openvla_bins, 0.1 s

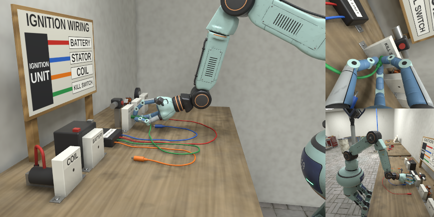R -97 31 1040, -94 30 16, -8 -66 74, 8, tips 0 -12 144, 11 6 144, -10 6 144. Base. Camera 317, 0 -97 -23

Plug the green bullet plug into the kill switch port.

130 128 128 128 128 128 45 128 128 128 128 128 128 128 128 128 128 128 128
